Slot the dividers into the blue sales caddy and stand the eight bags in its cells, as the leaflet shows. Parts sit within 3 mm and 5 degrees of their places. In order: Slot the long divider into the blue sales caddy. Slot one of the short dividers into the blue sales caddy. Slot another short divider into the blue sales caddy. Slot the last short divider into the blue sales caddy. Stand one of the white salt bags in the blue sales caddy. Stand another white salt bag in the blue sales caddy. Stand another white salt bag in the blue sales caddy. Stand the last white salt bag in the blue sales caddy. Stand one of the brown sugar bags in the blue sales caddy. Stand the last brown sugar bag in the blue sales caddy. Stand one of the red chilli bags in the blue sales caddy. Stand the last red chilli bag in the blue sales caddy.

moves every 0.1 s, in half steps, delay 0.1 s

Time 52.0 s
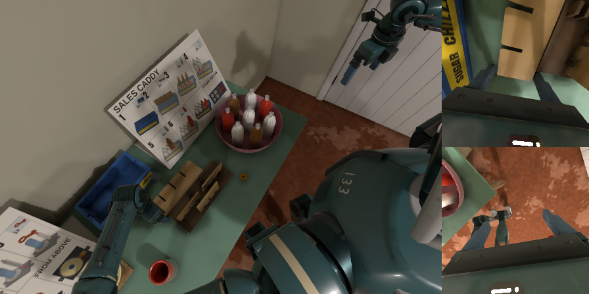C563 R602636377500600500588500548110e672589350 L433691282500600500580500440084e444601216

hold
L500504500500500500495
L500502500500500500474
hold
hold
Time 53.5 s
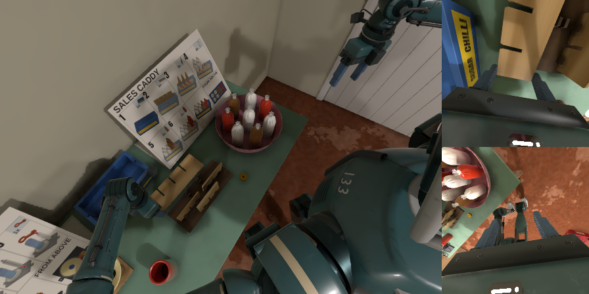C563 R580628363483597484591522536064e662583356 L435680287508600503574496433073e444600216

R396480437479516524463 L539436530509526475500
R396480437481516527500 L539442528507526473500
R396482437481516527500 L542446526505526473500
R398482438481516527500e455488520 L544448525505526474500
R396482439482516529500e452486519 L545450523503526474500
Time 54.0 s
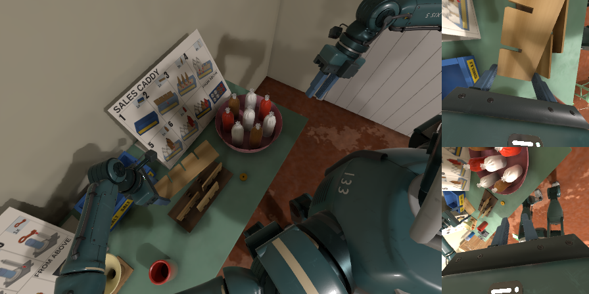C563 R550623345456585472586549515027e650579363 L447664295534594504552485416073e443598220

R396482439482516529500e448488518 L547454521501526474500
R398484440484516530500 L546456523501524474500e493486535
R397484442484518530500 L547460521499524473500e494486542
R397482442486516530500 L547462521499526473500e495484548
R403486445488514528500 L547470521499524475500e496490550
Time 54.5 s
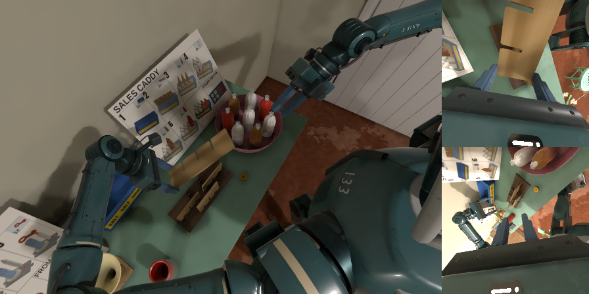C563 R526619330435569469574568496027e634575367 L458654300554584495529476407073e441594231

R413486453489514524500 L543478522498520479500e497496548
R441492466493510517500 L533494519497514485500
R465496479496506511500 L522504514498508491500
R483502491 L511508508
R493500497499500504500
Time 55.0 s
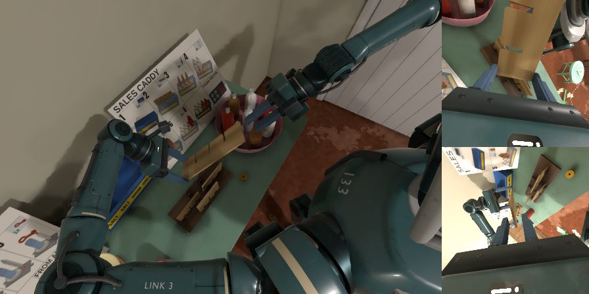C563 R512618322424558471563576487027e621567365 L466652305562577487515472405073e441594239

hold
hold
R486510497500502502500
R473520495500504502500
R461526489
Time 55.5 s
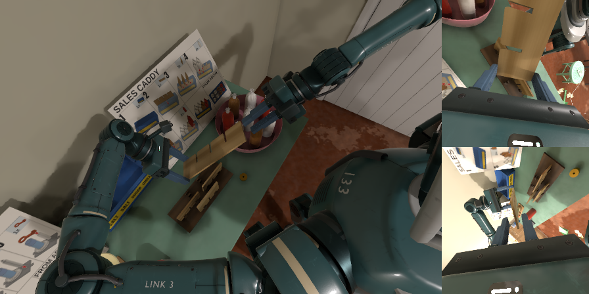C563 R508620322423557471562577486027e617565364 L466652305562577487515472405073e441594239

R460528486500500500493
R468524488
R479516492
R491506496
hold
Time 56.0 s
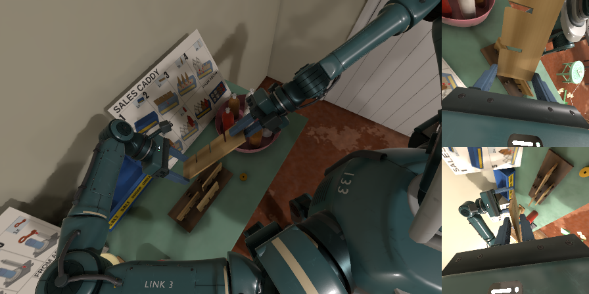C563 R501625319423557471562577486020e607567364 L466652305562577487515472405073e441594239

R500500500
R500500500500500500480
hold
hold
hold
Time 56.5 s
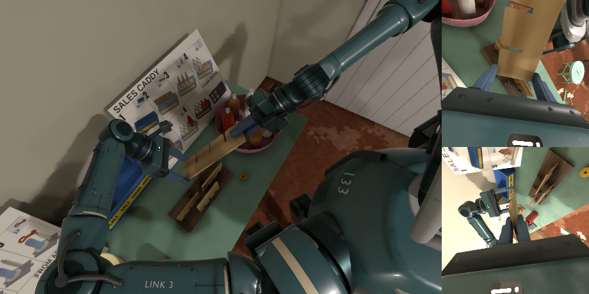C563 R501625319423557471562577486005e607567364 L466652305562577487515472405073e441594239

hold
hold
hold
hold
L500500500500502498515
